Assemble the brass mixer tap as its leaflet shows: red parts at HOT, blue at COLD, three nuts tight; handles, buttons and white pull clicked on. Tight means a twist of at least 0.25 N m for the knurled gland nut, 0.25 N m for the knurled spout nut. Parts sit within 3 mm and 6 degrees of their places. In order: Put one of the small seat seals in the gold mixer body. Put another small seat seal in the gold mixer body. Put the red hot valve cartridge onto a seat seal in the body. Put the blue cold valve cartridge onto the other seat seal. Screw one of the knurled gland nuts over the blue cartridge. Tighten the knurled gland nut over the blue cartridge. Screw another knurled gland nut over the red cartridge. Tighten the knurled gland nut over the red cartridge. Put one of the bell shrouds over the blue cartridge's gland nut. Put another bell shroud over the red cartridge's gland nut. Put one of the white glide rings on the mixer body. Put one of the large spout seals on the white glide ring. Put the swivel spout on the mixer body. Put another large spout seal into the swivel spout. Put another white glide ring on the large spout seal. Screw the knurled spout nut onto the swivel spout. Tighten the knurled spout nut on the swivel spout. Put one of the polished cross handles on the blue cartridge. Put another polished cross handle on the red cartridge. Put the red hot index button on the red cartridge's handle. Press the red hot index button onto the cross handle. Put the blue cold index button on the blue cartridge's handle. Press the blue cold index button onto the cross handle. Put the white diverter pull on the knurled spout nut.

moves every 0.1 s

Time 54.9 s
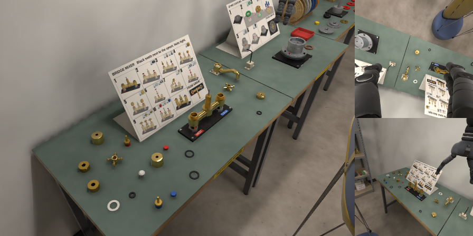C543 R607606515500600499454499411152t500408677i515590678m485590678e712498501

hold
hold
hold
hold
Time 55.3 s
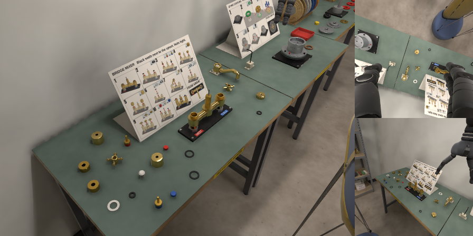C543 R607606515500600499454499411152t500408677i515590678m485590678e711498501

hold
hold
hold
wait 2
R497503495500500502500t500507500i500494500m500494500e501495497
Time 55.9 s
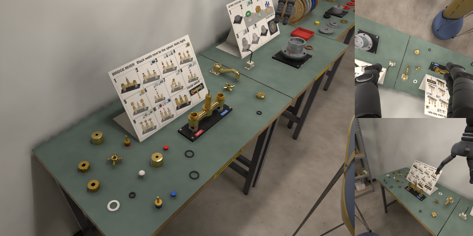C543 R607606515500600499454499411152t500408677i515590678m485590678e711498501

R493509491500501504500t500512500i500488500m500488500e503497497
R488514486499501506500t500511500i500489500m500489500
R483518482498501508500t500509499i500490499m500490499
R478521479497500509500t500507499i500490499m500490499
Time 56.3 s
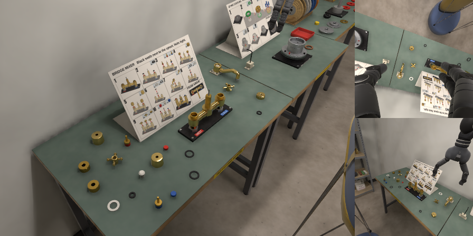C543 R600614509491600497453493412130t500422677i515575678m485575678e713500502

R474523475496500510500t500506500i500489500m500489500
R470521472496500509500t500506500i500488500m500488500
R468519470497499508500t500507500i500487500m500487500
R467519468497499507500t500508500i500488500m500488500
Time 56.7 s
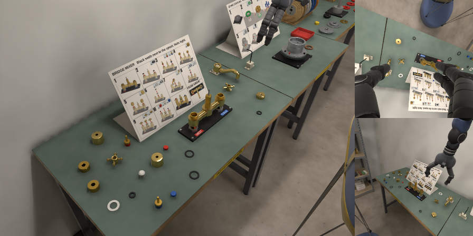C543 R587623497479597492455483412107t500431677i515561678m485561678e711514507

R467517467496499507500t500508500i500488500m500488500
R468515466496498506500t500508500i500488500m500488500
R469514466497498505500t500509500i500488496m500488496
R470512468497498504500t500509500i500488490m500488490
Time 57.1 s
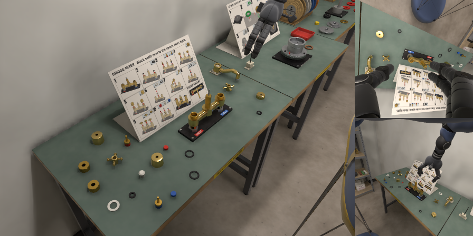C543 R573631483472595486459475412082t500440677i515546676m485546676e704537514

R472510470498498503500t500510500i500487484m500487484
R474509471498498502500t500510500i500488486m500488486
R475509470498497501500t500511494i500490492m500490492
R475509469499497500500t500512489i500497497m500497497
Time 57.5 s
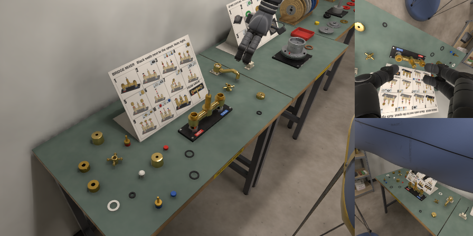C543 R561635470470593481463470412055t500454674i515531661m485531661e690566518

R476508471500497500500t500512484i500496499m500496499e462542503
R478507473499497500500t500512487e469520504
R480506474t500510492i500498500e472507505
R480506474500498499500t500501503i500497499m500497499e469504506
